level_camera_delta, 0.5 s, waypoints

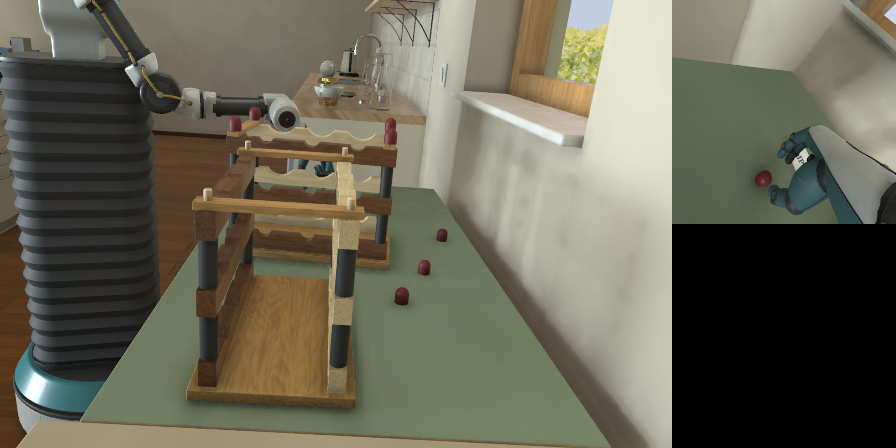R -36 381 1465, 0 100 0, 87 0 50, 38, tips 15 20 124, 24 74 125, 6 73 126, -10 40 66, -21 39 60. Base. Camera 455, 2 32 95, 100 -7 0

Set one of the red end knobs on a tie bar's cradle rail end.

R500555499499499499501t500500500i500500500m500500500r500500500l500500500 B500500500
